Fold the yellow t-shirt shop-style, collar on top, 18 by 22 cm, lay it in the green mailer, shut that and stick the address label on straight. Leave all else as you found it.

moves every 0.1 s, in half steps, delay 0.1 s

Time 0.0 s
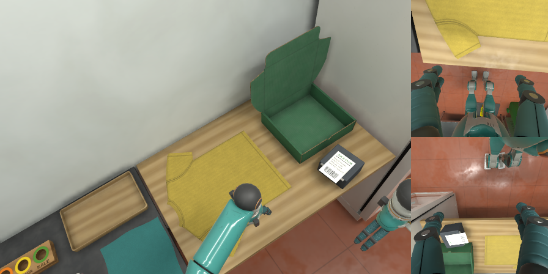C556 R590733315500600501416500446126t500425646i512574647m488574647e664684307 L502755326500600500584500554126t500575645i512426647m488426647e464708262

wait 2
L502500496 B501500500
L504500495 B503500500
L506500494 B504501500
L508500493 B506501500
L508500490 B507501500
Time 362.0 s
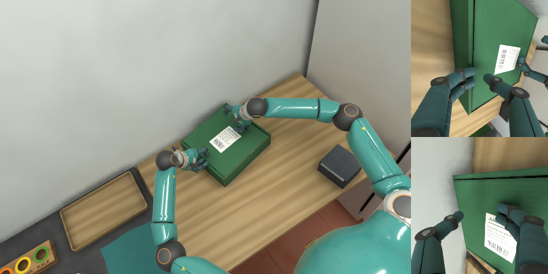C556 R490771444460582542556558441058t500462646i512539647m488537647e586728405 L462774401544579543557438555013t500516645i512486646m488486646e440745303

R487506487
R487506487
R484504486i500502500
R482504485 Lm500495502
R482504485 Li500496502
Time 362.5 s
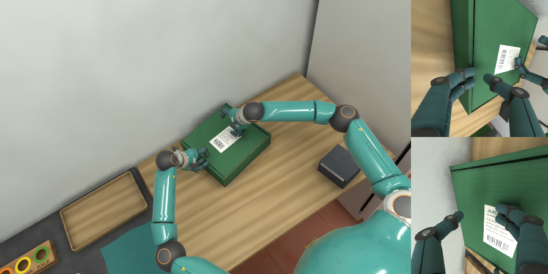C556 R487772441461582542556557441057t500462646i512536647m488537646e584728404 L462774401544579543557438555013t500516645i512486646m488486646e440745303

R477502481m500500501
R477502481m500501501
R477502481i500504500
R478502483 L501508502
R480502482 Li500497500
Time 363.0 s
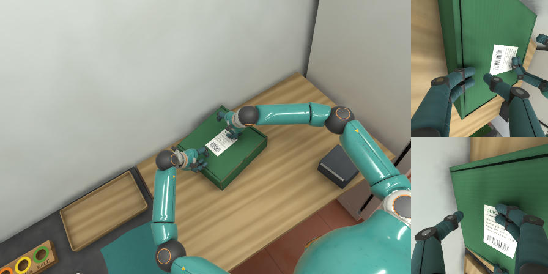C556 R483772437461582542557558441057t500462646i512537646m488536647e579728402 L462774401544579542557439555015t500516645i512484648m488483647e440745303

R478502479m500502501 Li500498500
R479502480 Li500499500m500498500
R478502483 Lm500498500
R478502483i500503501m500502500
R480502482 Lm500499501
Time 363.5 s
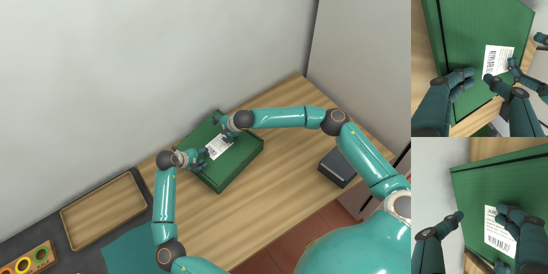C556 R478772433460582542556558441057t500462646i512537646m488536647e575728401 L462774401544579542557439555015t500516645i512484647m488484647e440745303

R479504480 Li500499500
R477504481m500502500
R478502483m500503500
R480502482 Li500499501
R480504482i500503500
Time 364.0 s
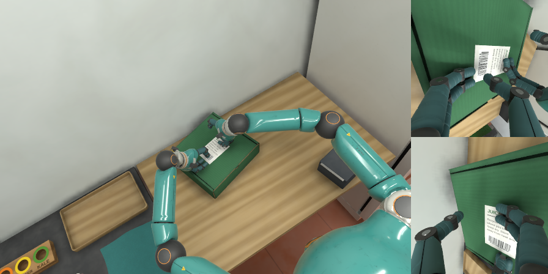C556 R474772429460582542556558441058t500462646i512537647m488537647e571727398 L462774401544579542557439555014t500516645i512485646m488485647e440745303

R484504486
R489504490
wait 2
Lm500498500
R496502498
R497494499 L500500500
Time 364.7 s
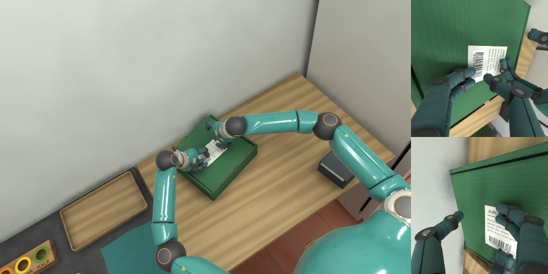C556 R472772428460582542556558441058t500462646i512537647m488537647e569728398 L462774401544579543557439555014t500516645i512486647m488485646e440745303

R492486502 L500496500
R470486516m500501500 L499492498
R455496525i500499500m500499500 L499488498i500499500m500501500
R467510515i500498500 L496488498i500500499
R490516506m500498500 L495488496i500501499
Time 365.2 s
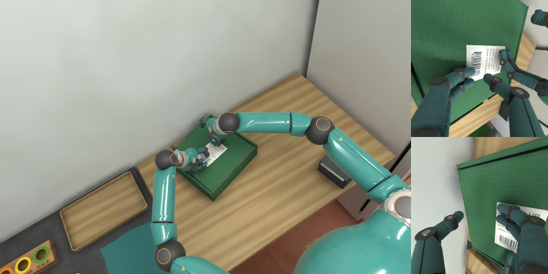C556 R465771431460582541556557441059t500462646i512539647m488538647e562728393 L462772400545579543557438555015t500516645i512484647m488484647e439744303

R502512503i500498500 L499486494
R501504502 L499486494
R501494502 L496488493
R504486495m500501500 L494486494
R521486478i500501500 L496484493
